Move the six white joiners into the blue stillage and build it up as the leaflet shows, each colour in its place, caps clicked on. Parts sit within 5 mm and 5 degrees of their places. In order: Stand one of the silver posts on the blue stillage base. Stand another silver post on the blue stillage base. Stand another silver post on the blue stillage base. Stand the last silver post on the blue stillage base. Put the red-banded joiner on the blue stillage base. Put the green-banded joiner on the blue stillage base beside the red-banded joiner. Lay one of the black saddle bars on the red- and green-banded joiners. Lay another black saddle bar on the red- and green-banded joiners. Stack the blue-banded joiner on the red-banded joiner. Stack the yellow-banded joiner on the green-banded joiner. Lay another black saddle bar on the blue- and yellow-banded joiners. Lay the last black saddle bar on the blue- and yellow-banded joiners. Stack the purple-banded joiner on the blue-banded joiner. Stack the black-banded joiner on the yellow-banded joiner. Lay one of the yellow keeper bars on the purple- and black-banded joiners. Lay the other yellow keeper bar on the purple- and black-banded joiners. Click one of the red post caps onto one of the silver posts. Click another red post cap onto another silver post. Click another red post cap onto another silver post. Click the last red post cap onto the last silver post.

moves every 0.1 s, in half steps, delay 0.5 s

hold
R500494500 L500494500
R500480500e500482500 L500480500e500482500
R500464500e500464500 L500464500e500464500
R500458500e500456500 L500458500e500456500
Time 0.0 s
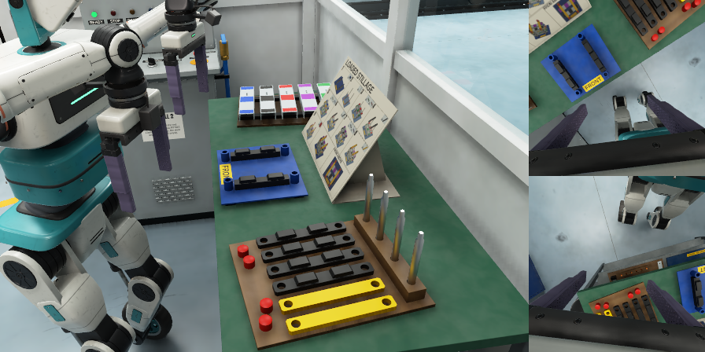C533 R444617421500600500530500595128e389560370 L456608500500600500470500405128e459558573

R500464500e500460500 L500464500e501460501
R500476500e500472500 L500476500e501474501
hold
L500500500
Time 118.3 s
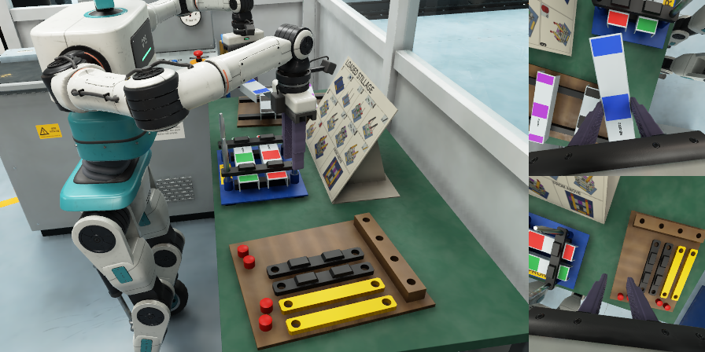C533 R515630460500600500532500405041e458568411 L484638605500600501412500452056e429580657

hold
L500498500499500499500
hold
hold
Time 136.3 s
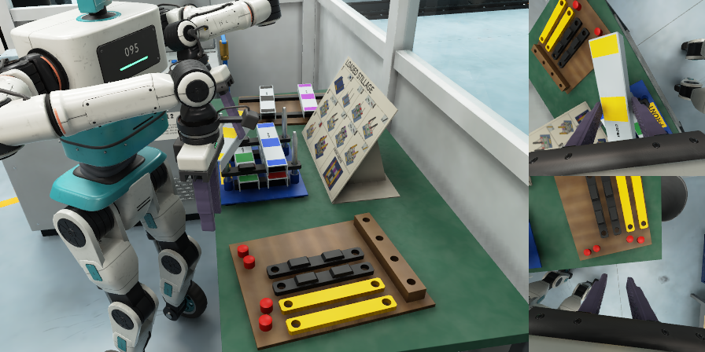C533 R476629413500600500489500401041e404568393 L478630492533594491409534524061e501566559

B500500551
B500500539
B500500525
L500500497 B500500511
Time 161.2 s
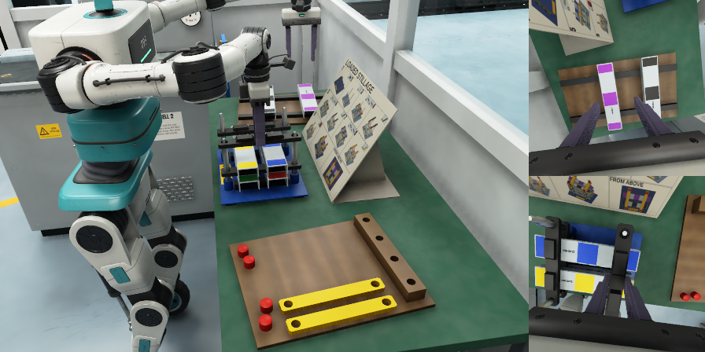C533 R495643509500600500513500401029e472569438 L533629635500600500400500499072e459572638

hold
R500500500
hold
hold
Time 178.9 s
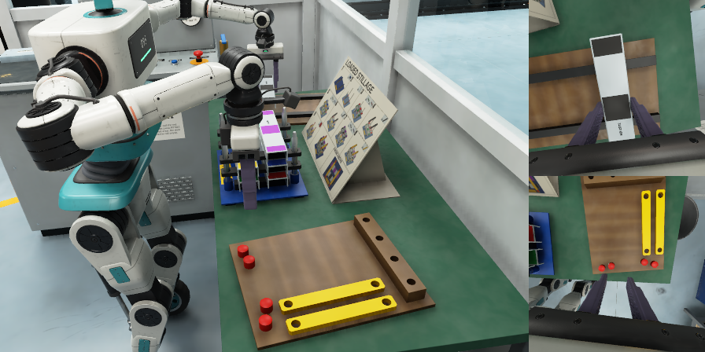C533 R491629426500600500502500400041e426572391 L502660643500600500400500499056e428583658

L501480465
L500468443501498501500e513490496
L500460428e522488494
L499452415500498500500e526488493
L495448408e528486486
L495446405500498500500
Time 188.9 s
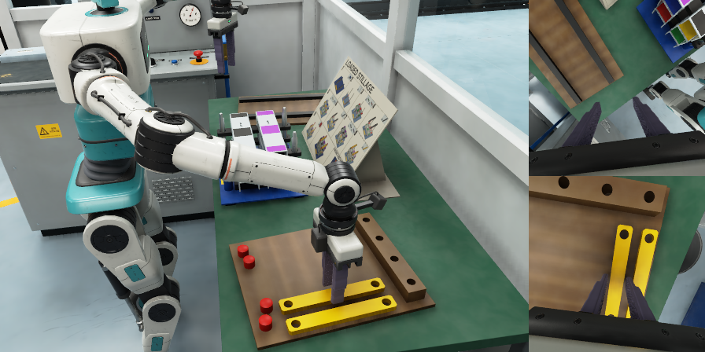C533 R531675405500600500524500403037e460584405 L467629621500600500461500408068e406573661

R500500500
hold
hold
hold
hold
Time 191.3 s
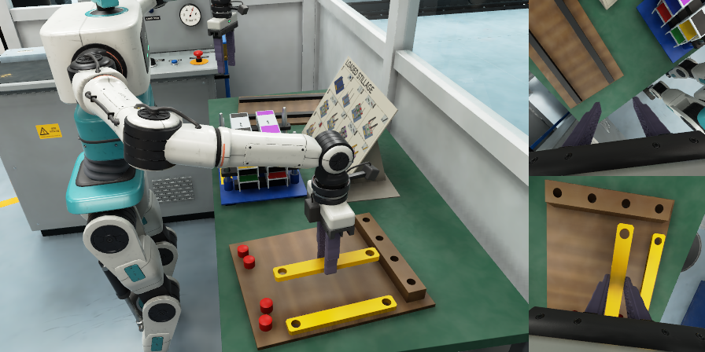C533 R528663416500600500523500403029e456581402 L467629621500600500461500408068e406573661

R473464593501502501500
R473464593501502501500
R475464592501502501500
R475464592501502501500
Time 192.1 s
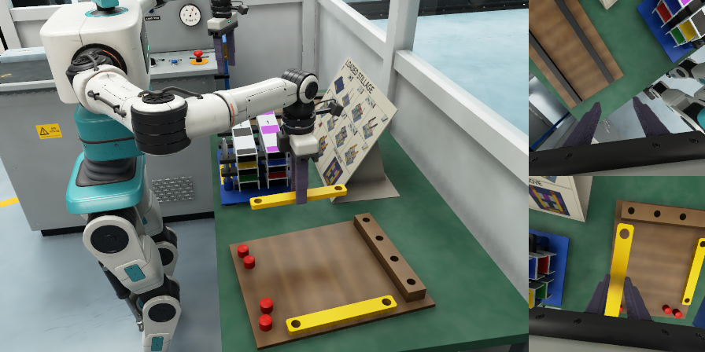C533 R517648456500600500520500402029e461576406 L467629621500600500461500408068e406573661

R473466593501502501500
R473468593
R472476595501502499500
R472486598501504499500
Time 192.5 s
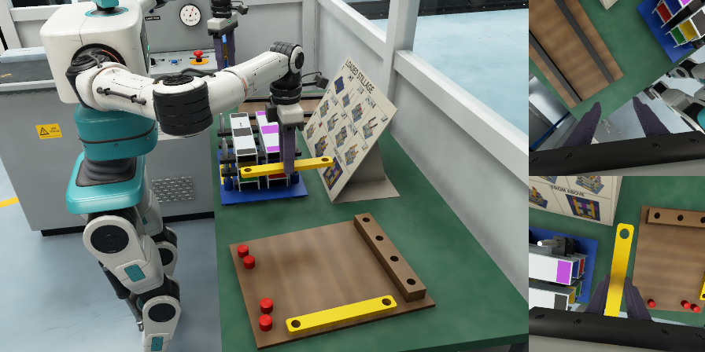C533 R511641476500600500518500402029e469571414 L467629621500600500461500408068e406573661

R473494599
R475498598501502501500e529486584
R472500598501502501500e524486583
R473500596
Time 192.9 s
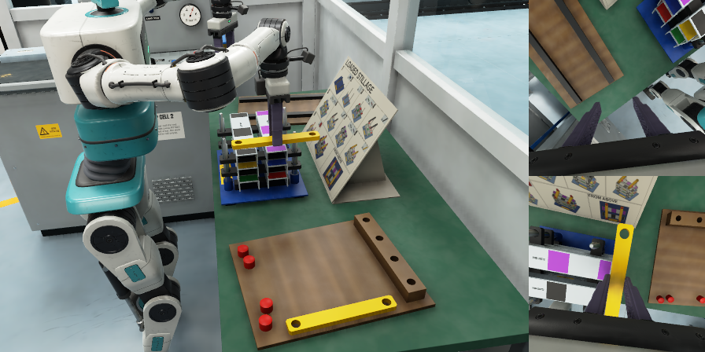C533 R505633497500600500516500401029e478566427 L467629621500600500461500408068e406573661

R475500586501502499500
R479500572
R486498553
R489498536
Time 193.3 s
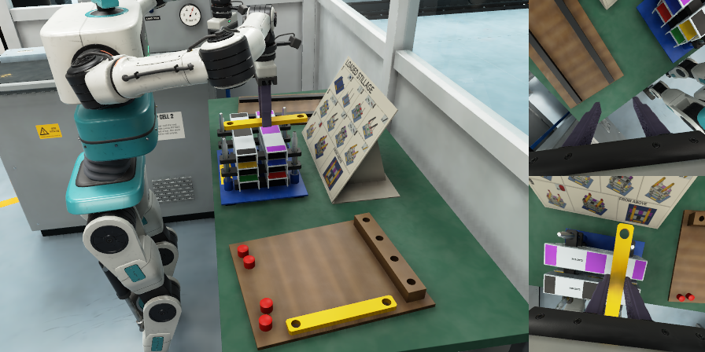C533 R499631518500600500514500401029e485563444 L467629621500600500461500408068e406573661

R495500518
hold
hold
hold
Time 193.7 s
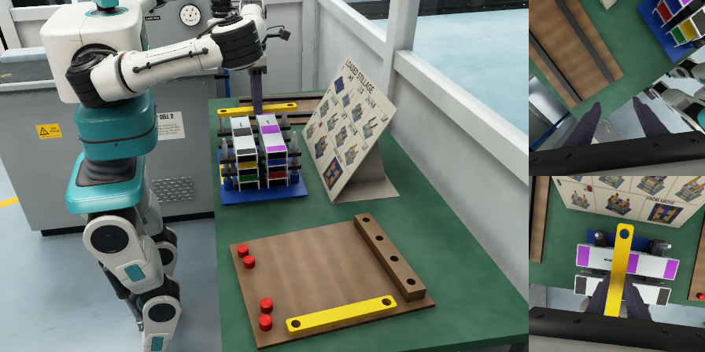C533 R494631537500600500513500401029e488562462 L467629621500600500461500408068e406573661

R495502521
R489506539
R491512538
R496516522
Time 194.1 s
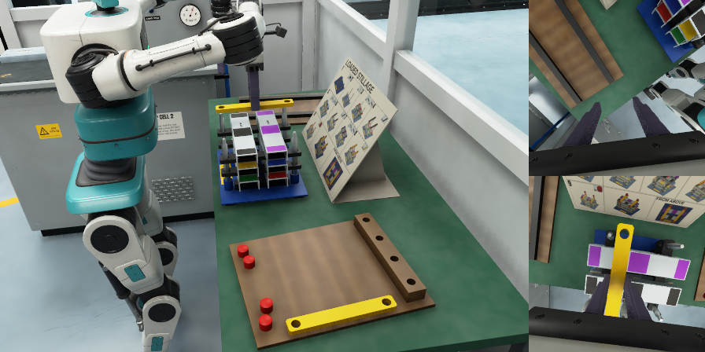C533 R492631542500600500513500401029e489562467 L467629621500600500461500408068e406573661

R500516508
R499516501
R499518501
R500520500
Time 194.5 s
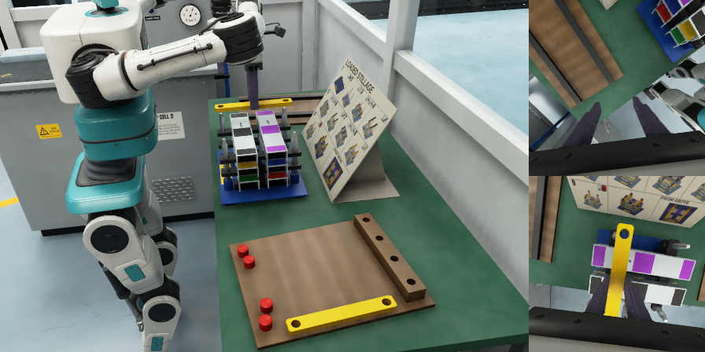C533 R491632546500600500513500401029e489562471 L467629621500600500461500408068e406573661

R500524500
R500528500
R500524500
R500516500
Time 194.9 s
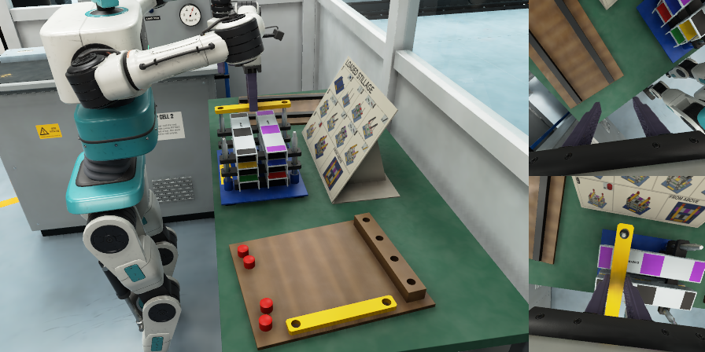C533 R491636549500600500513500401029e489564474 L467629621500600500461500408068e406573661

hold
hold
hold
R500500500500500500512
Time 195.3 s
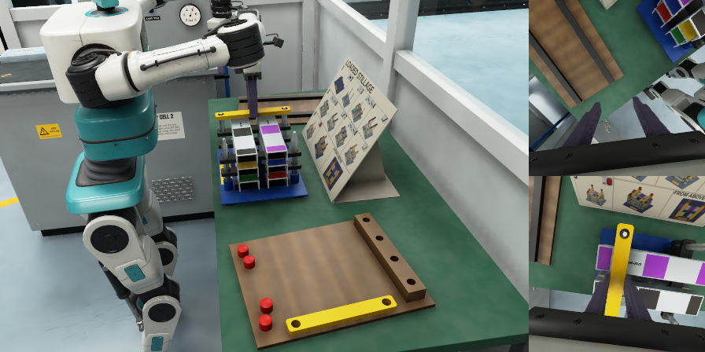C533 R491641549500600500513500401029e489566474 L467629621500600500461500408068e406573661

hold
hold
hold
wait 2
R501490499
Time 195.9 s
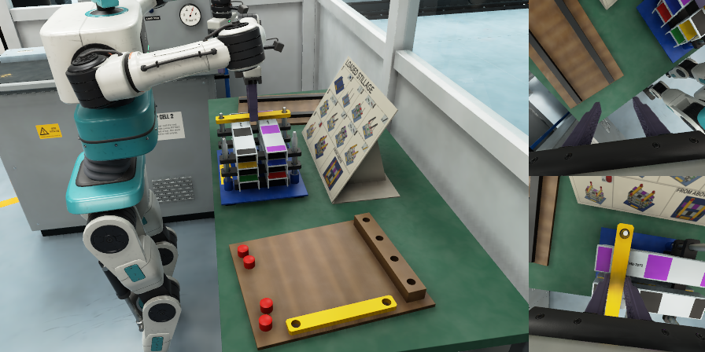C533 R491643549500600500513500401029e489568474 L467629621500600500461500408068e406573661

R500472497
R505462482
R513466454
R521480425
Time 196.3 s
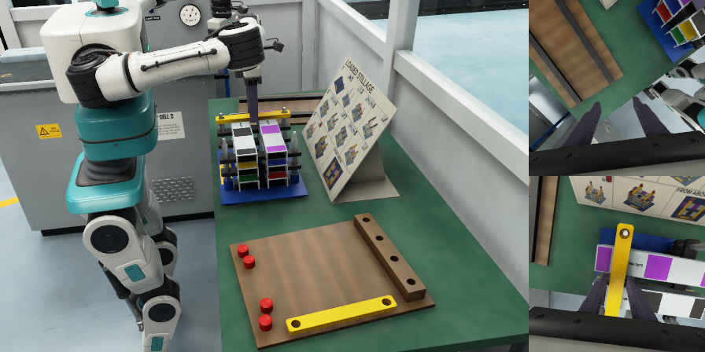C533 R491643549500600500513500401041e489568474 L467629621500600500461500408068e406573661

R525494405500498500500
R527504395
R529506394499498501500
R529508394499498501500e476506407
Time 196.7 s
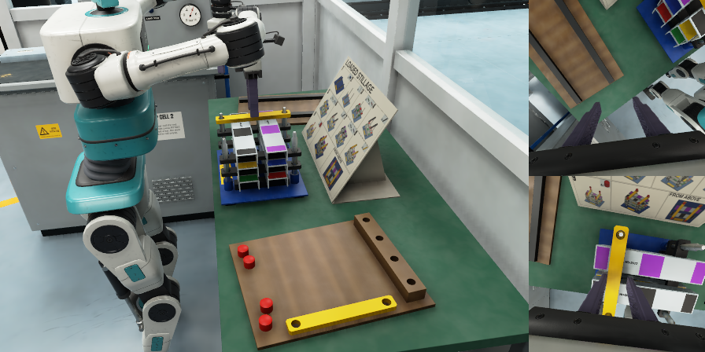C533 R491637546500600500513500401041e489565472 L467629621500600500461500408068e406573661

R530508395499498501500e470504412
R530506395499498501500
R529506394497498500500
R529508394499498499500
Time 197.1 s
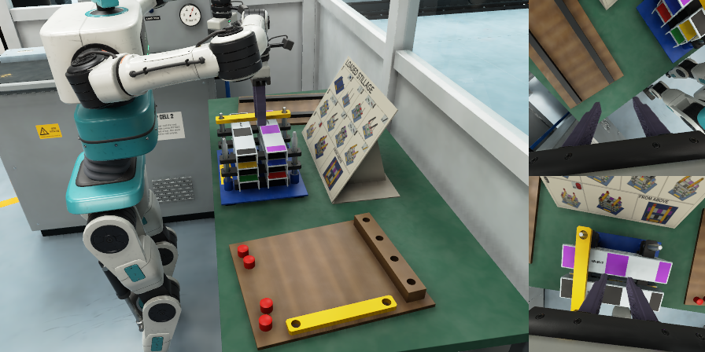C533 R497636525501600501514501401041e488565453 L467629621500600500461500408068e406573661

R529512394500498500500
R530516395499498501500
R529522397497498500500
R527526398e455510452
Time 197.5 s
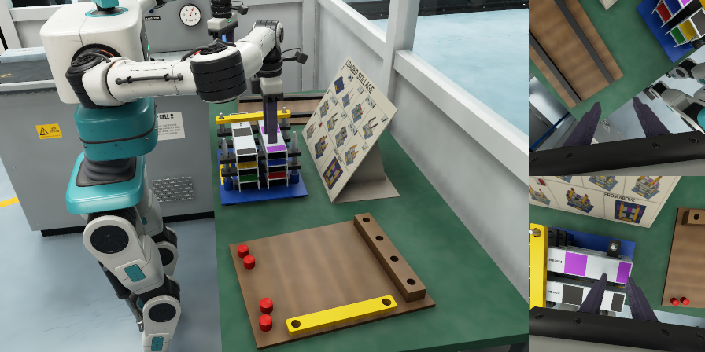C533 R504638502500600501516501401041e481567433 L467629621500600500461500408068e406573661

R530526398499498499500
R530526398
R529528397500498500500
R529526397
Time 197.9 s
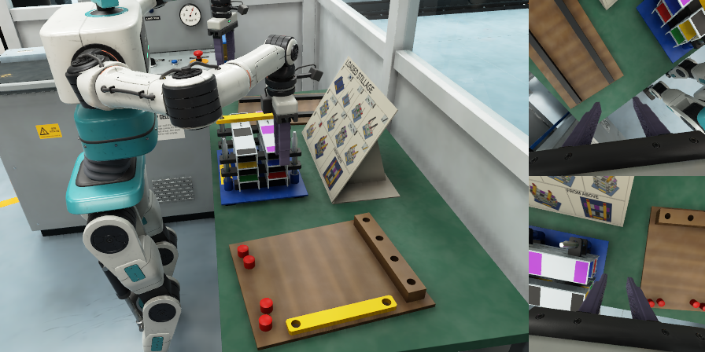C533 R510641479500600501517501402041e471571417 L467629621500600500461500408068e406573661

R528524400497498500500
R528526400497496500500
R530526398
R529528397e488506492
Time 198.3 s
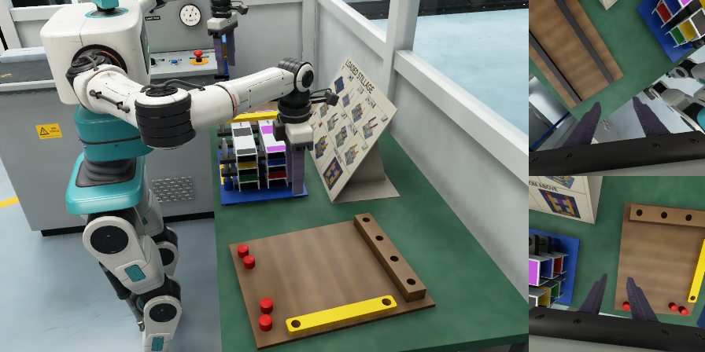C533 R516647457500600501519501402041e462574407 L467629621500600500461500408068e406573661

R529526397499498499500e495502497
R529526397e504504502
R528526400499498499500e512508508
R527526407499498499500e519506512
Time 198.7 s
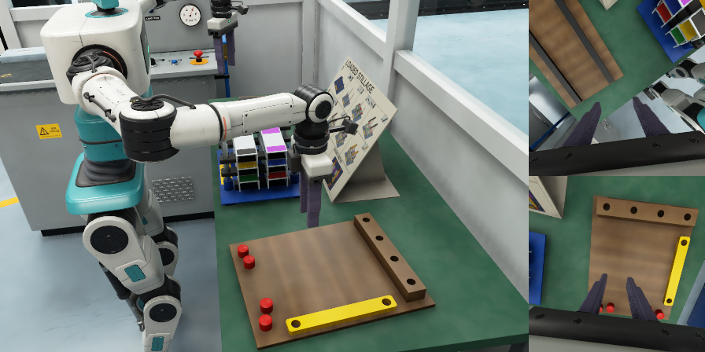C533 R523652435499600500521500402041e456577402 L467629621500600500461500408068e406573661

R524522419499498499500e525508516
R521516436499498499500
R514512453
R510506472
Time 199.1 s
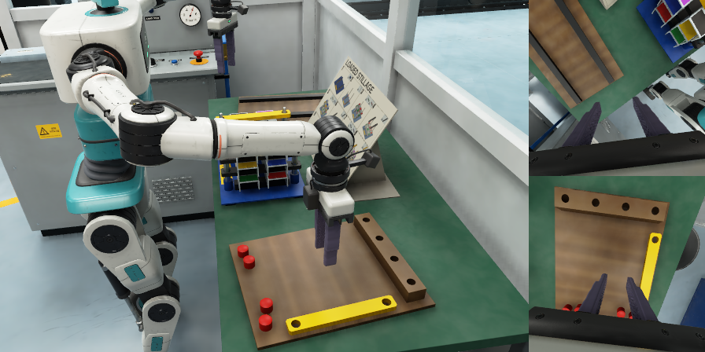C533 R529658412500600501522501402041e455579402 L467629621500600500461500408068e406573661

hold
R501500499
hold
hold
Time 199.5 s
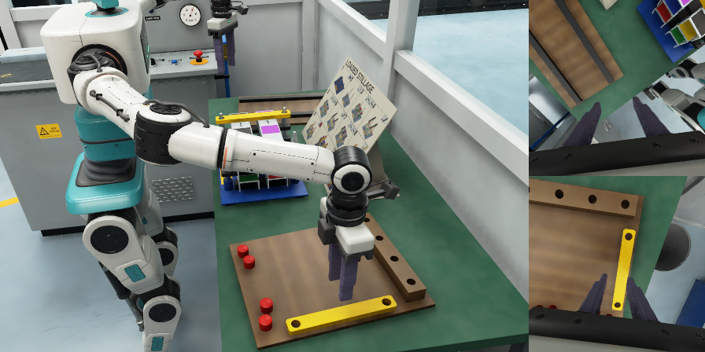C533 R533662395500600501523501403041e460581405 L467629621500600500461500408068e406573661

R500514500
R500528500
R500542500
R500548500
R501548499
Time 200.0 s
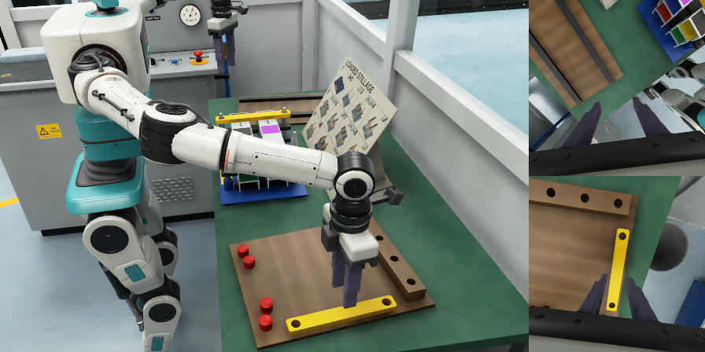C533 R534663393500600500523500403041e462581407 L467629621500600500461500408068e406573661

R501540501
R500526500
R500516500
R500508500
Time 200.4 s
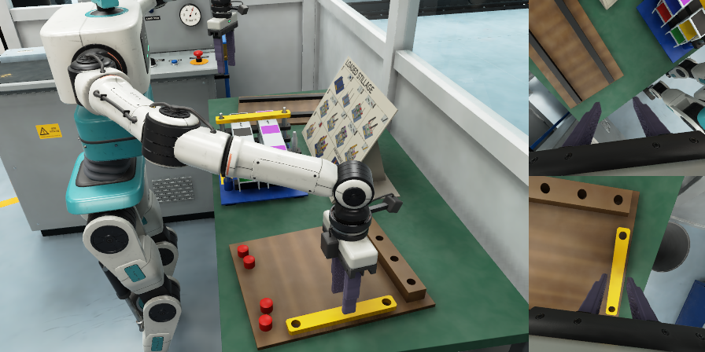C533 R534668393500600500523500403041e462583407 L467629621500600500461500408068e406573661

hold
hold
R500500500500500500460
hold
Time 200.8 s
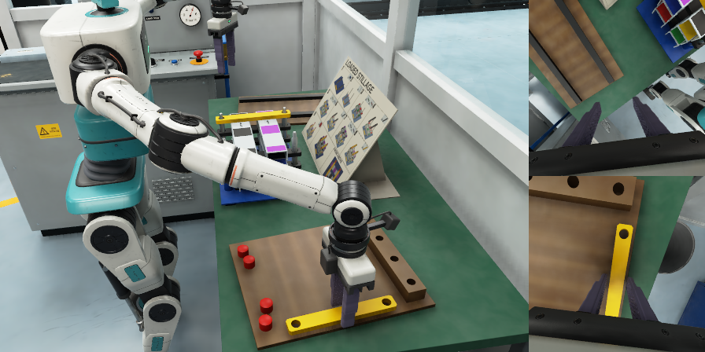C533 R534677393500600500523500403041e464587409 L467629621500600500461500408068e406573661

hold
hold
hold
hold
R500498500
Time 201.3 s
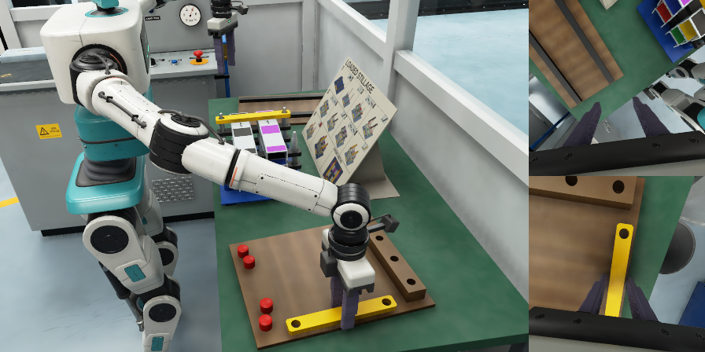C533 R534678393500600500523500403041e465588409 L467629621500600500461500408068e406573661

R500486500
R500472500
R500454500
R500444500
R500460500
hold
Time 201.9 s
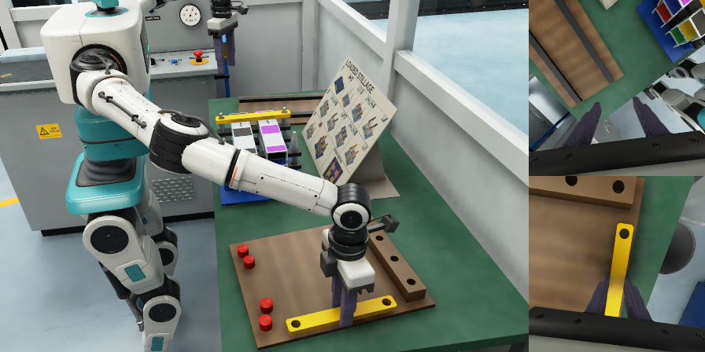C533 R534678393500600500523500403029e464588409 L467629621500600500461500408068e406573661

hold
hold
R502494517
R501488537
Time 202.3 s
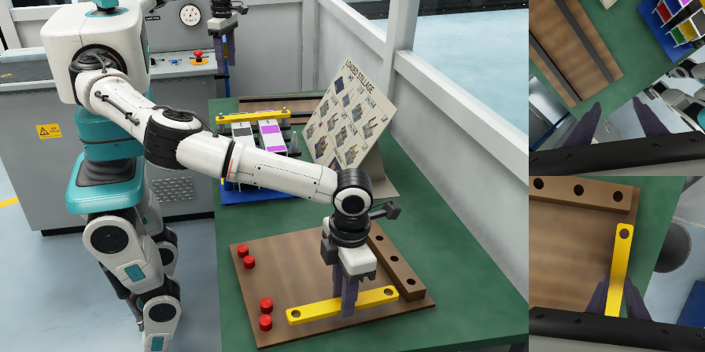C533 R534669393500600500523500403029e462584407 L467629621500600500461500408068e406573661

R502482557
R502478571500502500500
R499474586
R495472596501502501500
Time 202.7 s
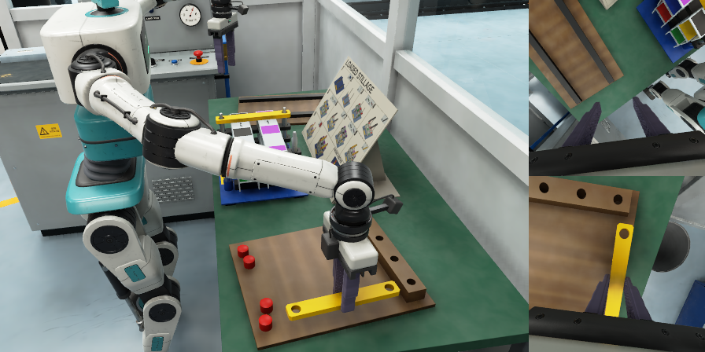C533 R534668393500600500523500403029e462583407 L467629621500600500461500408068e406573661

R492470599501502501500
R489470599501502501500e509484508
R486470598501502501500e511484509
R480470598501502501500e512482511
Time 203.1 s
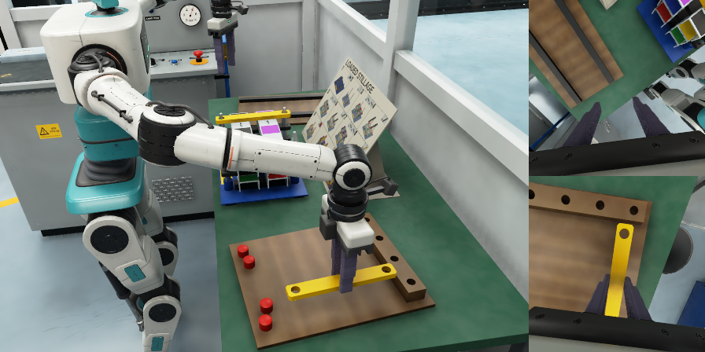C533 R535664404501600500523499403029e461581406 L467629621500600500461500408068e406573661

R476472596503504500500
R473470596
R469470595500502500500
R468470593
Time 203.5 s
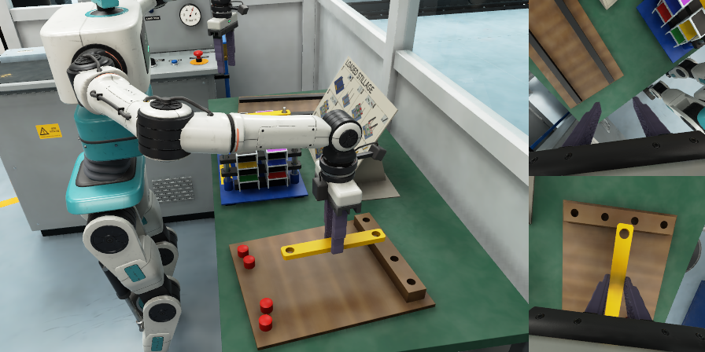C533 R533658425500600500521499402029e461578406 L467629621500600500461500408068e406573661

R462470593501502501500
R457470590501504501500
R454470587
R451470586501502501500e522476528
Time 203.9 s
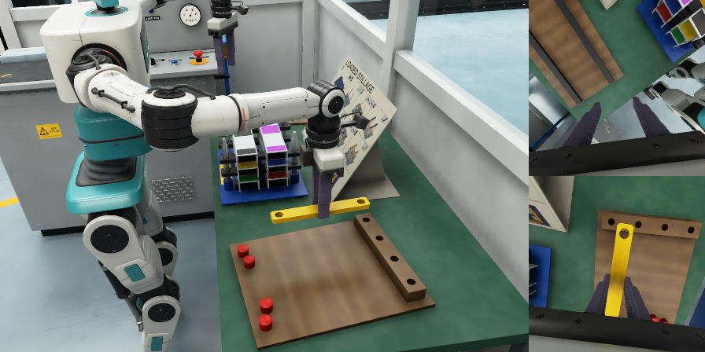C533 R528651447500600500519500402029e464575408 L467629621500600500461500408068e406573661

R447472585501504501500
R443470580
R440470577501502501500
R438472574501502501500
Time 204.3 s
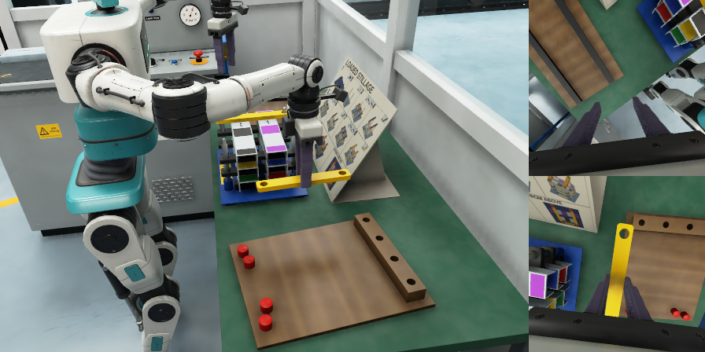C533 R520645467500600500517500401029e468573413 L467629621500600500461500408068e406573661

R441474563501502501500
R449478551501502501500
R461484537501502501500
R473488527
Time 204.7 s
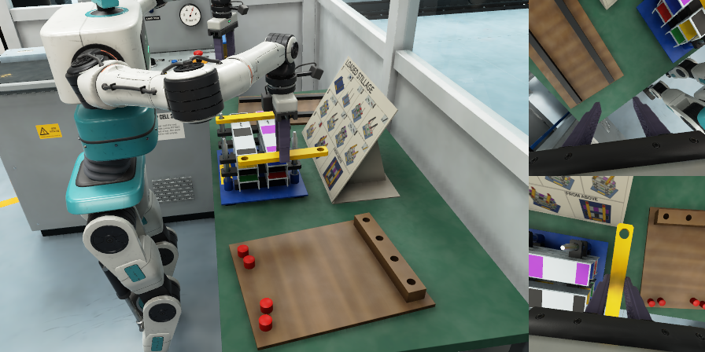C533 R508639485500600500515500401029e473568419 L467629621500600500461500408068e406573661

R485494513
hold
hold
hold
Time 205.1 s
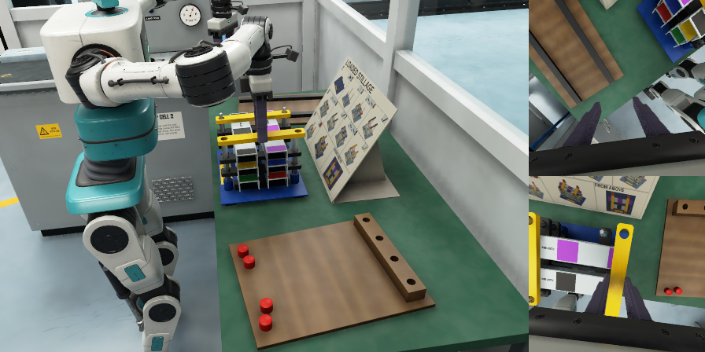C533 R496633499500600500513500401029e477564426 L467629621500600500461500408068e406573661

R507500510
R513502521
R516506526
R514510528
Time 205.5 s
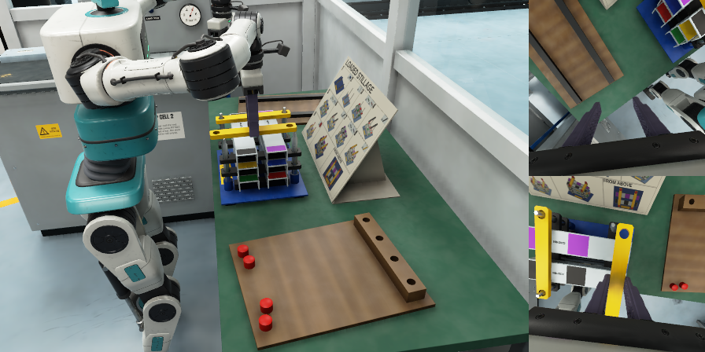C533 R492631503500600500513500401029e478563428 L467629621500600500461500408068e406573661

R510510520499502499500
R507512510
R503514503
R501516501
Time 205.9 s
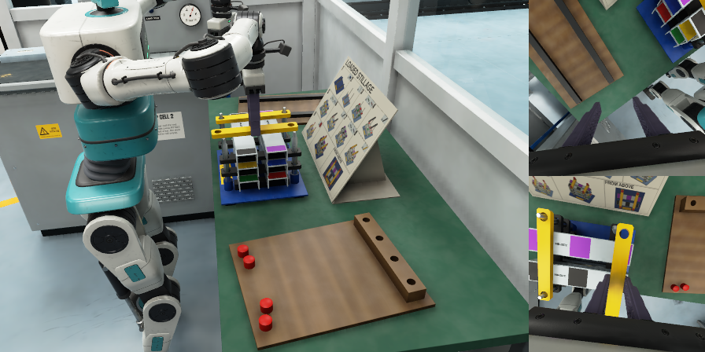C533 R493632505500600500513500401029e479563431 L467629621500600500461500408068e406573661

R500518500
R499520501e501502501
R500524500
R500526500
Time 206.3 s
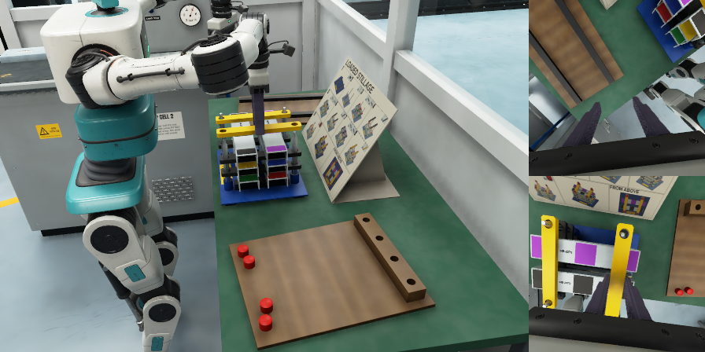C533 R496634509500600499512499401029e482564435 L467629621500600500461500408068e406573661

R500522500
R500514500
R500508500
hold
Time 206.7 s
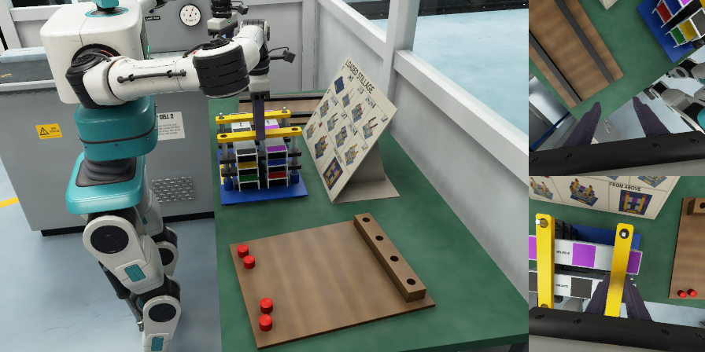C533 R496638509500600500512500401029e482565436 L467629621500600500461500408068e406573661

hold
hold
R500500500500500500512
hold
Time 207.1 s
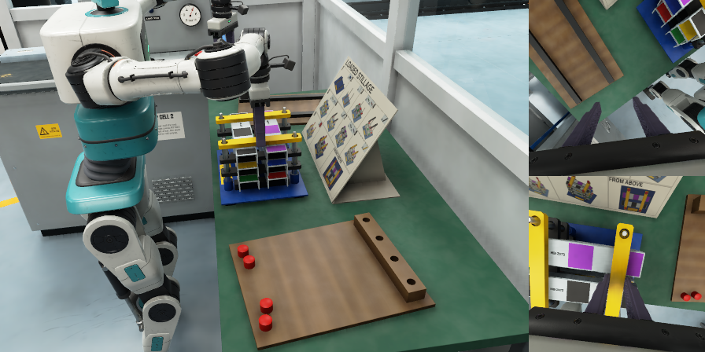C533 R496643509500600500512500401029e483567436 L467629621500600500461500408068e406573661

hold
hold
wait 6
R500490500
R500472497
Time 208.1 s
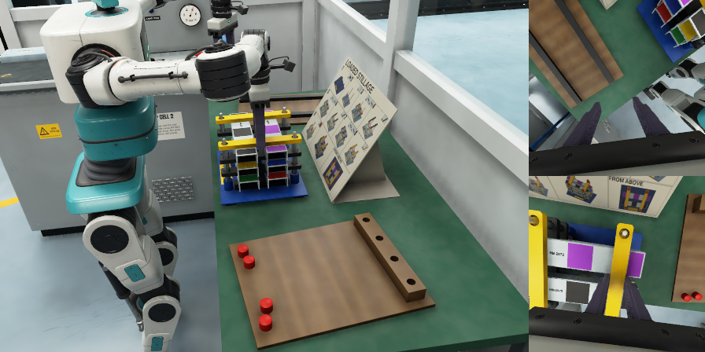C533 R496643509500600500512500401033e483567436 L467629621500600500461500408068e406573661

R504462480500504500497
R508466455500514500500
R511482428500522500500
R508500407500528500500
R506518398500530500500
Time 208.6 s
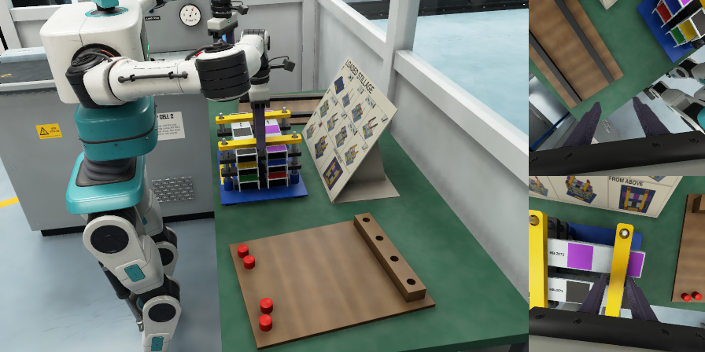C533 R496643509500600500512500401041e483567436 L467629621500600500461500408068e406573661

R500532401499530501500e442520426
R494542403499530501500e440522436
R491548406500530500500
R484550407500528500500
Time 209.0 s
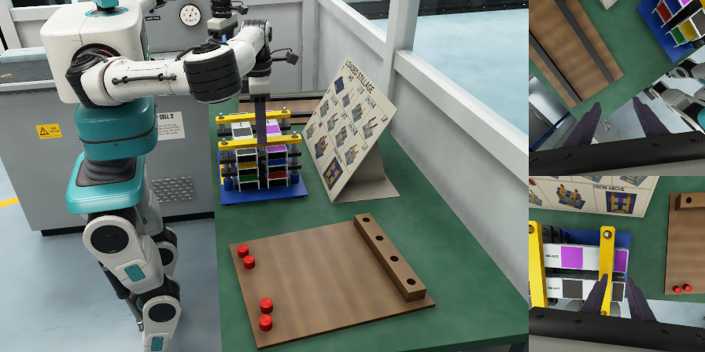C533 R497636500500600500502500400038e478565427 L467629621500600500461500408068e406573661

R478550410499528501500
R474550411499530501500
R468550413497532500500
R466546420499530499500
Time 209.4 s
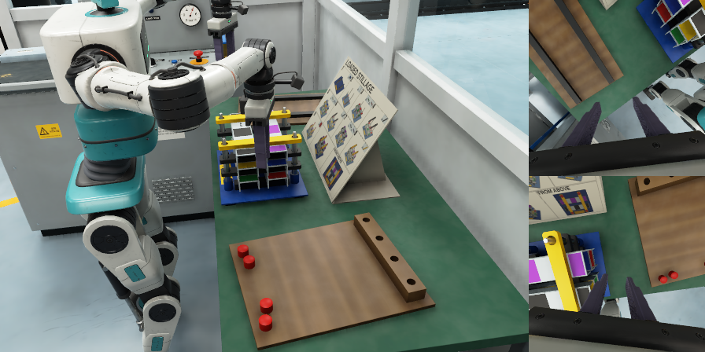C533 R497642478500600500480500402038e465570410 L467629621500600500461500408068e406573661

R468540432500524500500
R475532448500520500500
R479522462499514501500
R486512478499508501500
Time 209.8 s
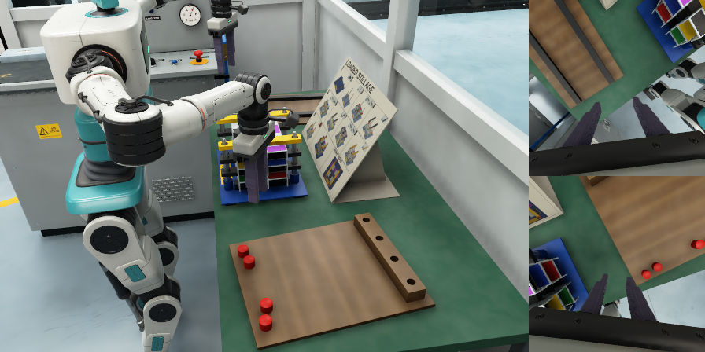C533 R493653458500600501458500409038e448578398 L467629621500600500461500408068e406573661

R495506491
R499502499
hold
hold
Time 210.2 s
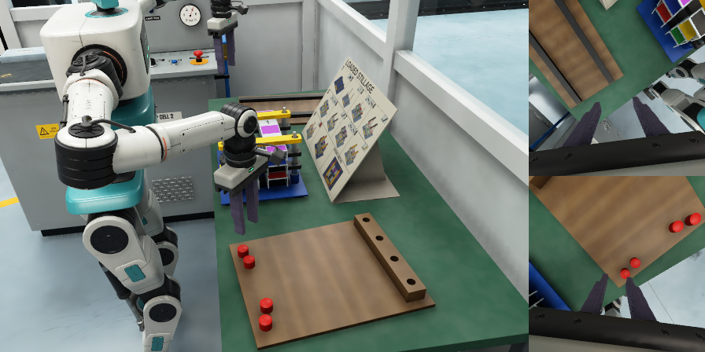C533 R486662443500600501441501419038e432582392 L467629621500600500461500408068e406573661

R499512499
R497526497
R497538497
R499544499
